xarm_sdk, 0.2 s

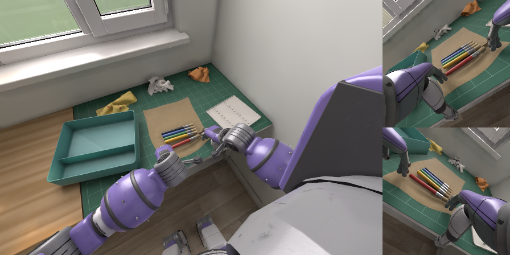R 321 -219 30, -6 0 -100, 100 7 -6, 81, tips 15 -1 124, 24 95 126, 6 95 125, -10 40 66. L 318 -36 30, -6 0 -100, -100 -7 6, 80, tips 15 0 125, 23 -95 126, 7 -94 125, -10 -40 66. Base. Head -23 56. Camera 94 -28 601, 51 -22 -83, -40 -92 0
right.set_servo_cartesian([321.5, -219.0, 30.5, -176.8, -0.1, 94.1])
right.set_gripper_position(713)
right.move_thumb(14.6, -0.7, 124.3)
right.move_index(23.9, 94.7, 125.6)
right.move_middle(6.3, 94.9, 125.3)
right.move_ring(-10.0, 40.5, 65.7)
left.set_servo_cartesian([318.0, -36.3, 29.7, 176.8, 0.2, -86.2])
left.set_gripper_position(707)
left.move_thumb(14.7, 0.4, 124.8)
left.move_index(23.3, -94.8, 125.7)
left.move_middle(6.6, -94.0, 125.0)
left.move_ring(-10.1, -40.5, 66.2)
base.move(0.0, 0.0, 0.0)
head.move(-23.4, 56.4)

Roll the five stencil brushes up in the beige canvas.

right.set_servo_cartesian([328.3, -214.9, 30.0, -176.7, -0.1, 94.1])
right.set_gripper_position(715)
right.move_thumb(14.7, -0.6, 124.3)
right.move_index(23.3, 94.9, 125.5)
right.move_middle(6.3, 94.9, 125.4)
right.move_ring(-10.0, 40.5, 65.8)
left.set_servo_cartesian([325.3, -31.7, 29.7, 176.9, 0.3, -86.2])
left.set_gripper_position(705)
left.move_thumb(14.8, 0.3, 124.8)
left.move_index(23.1, -94.9, 125.3)
left.move_middle(6.6, -93.8, 125.1)
left.move_ring(-10.1, -40.5, 66.3)
base.move(-5.1, -3.6, 0.0)
